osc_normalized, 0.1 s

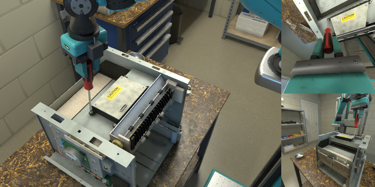R 667 323 499, 6 5 -100, -18 -98 -6, 27. Camera 278 664 941, 38 -57 -73, -83 -55 0

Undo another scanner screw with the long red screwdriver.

[0.004, 0.001, -0.002, 0.013, 0.013, -0.346, 0.64]
